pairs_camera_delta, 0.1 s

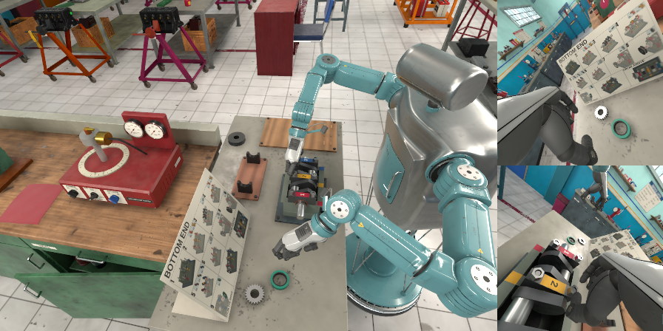R 172 21 1089, 8 71 70, -47 65 -60, 12, tips 17 28 106, 18 66 107, 6 43 74. L 129 245 790, 8 71 70, 96 -24 13, 31, tips 16 -15 108, 16 -79 109, 6 -44 74. Base. Camera 938, -7 -71 -70

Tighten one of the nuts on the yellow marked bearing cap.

R: position x=+0 y=+2 z=-1 rotation rx=-0.2 ry=-2.1 rz=-2.1 grip=+1 thumb thumb_x=+0 thumb_y=+0 thumb_z=+0 index index_x=+0 index_y=+0 index_z=+0 middle middle_x=+0 middle_y=+0 middle_z=+0 | L: position x=+0 y=+0 z=+0 grip=-1 thumb thumb_x=+0 thumb_y=+0 thumb_z=+0 index index_x=+0 index_y=+0 index_z=+0 | base forward=+0 left=+0 turn_left=+0.0
